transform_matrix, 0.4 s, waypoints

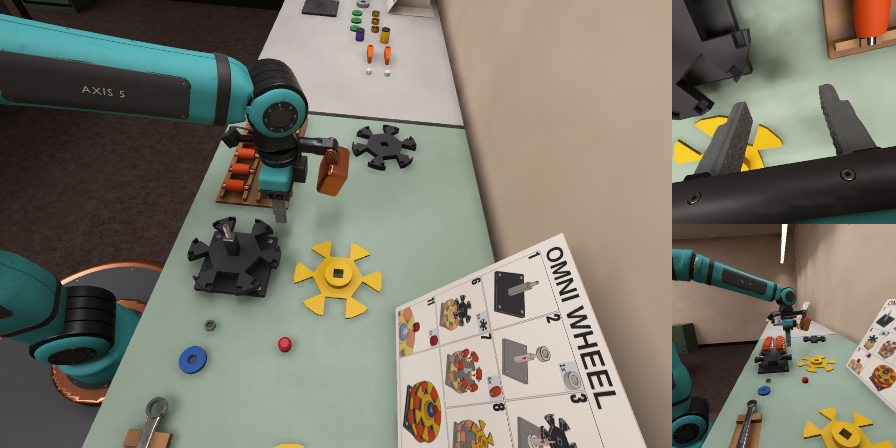R 508 163 80, 0 0 -100, 7 100 -1, 57. Camera 590 -260 581, 3 60 -80, 100 2 5
matrix: -0.997 0.071 -0.003 0.508 0.071 0.997 -0.005 0.163 0.002 -0.005 -1.000 0.080; gripper: 0.057

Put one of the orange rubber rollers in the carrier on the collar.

matrix: -0.997 0.072 0.000 0.468 0.072 0.997 0.002 0.250 0.000 0.002 -1.000 0.069; gripper: 0.042
